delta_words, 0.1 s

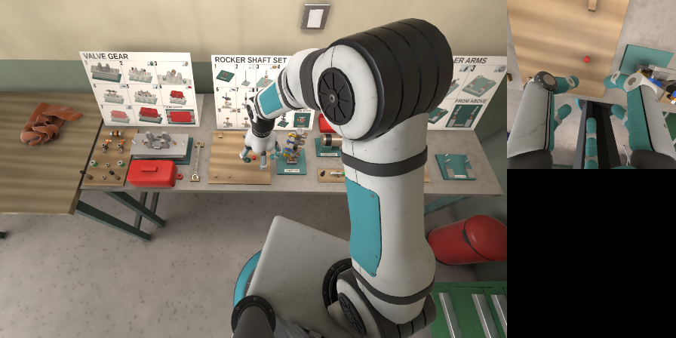R 24 751 423, -1 100 0, 71 0 -71, 72, tips 0 -45 147, 42 -14 147, 26 35 147, -26 35 147, -42 -14 147. Base. Camera 1705, 0 90 44, 100 0 0

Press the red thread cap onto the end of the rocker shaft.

R down 1 open 8t500497500i504499500m503503500r497503500l496499500 B500500500
